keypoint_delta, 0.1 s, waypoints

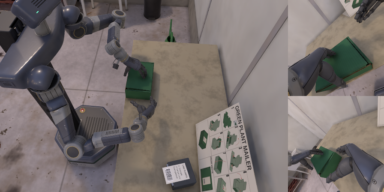R 4 976 621, -39 31 87, 92 19 34, 96, tips 15 -11 123, 21 103 125, 4 104 125, -12 105 122, -28 102 104. L -44 1017 828, 0 100 0, -100 0 9, 96, tips 15 12 123, 21 -105 124, 4 -111 124, -13 -107 122, -28 -103 103. Base. Camera 1119, 1 83 55, 100 -1 0

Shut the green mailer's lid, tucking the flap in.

R499499500502504500503501499t500500500i500501500m500500500r500500500l499501500 L501509501494498501493504500t500500500i500500500m500510501r500500500l500499500 B500500500
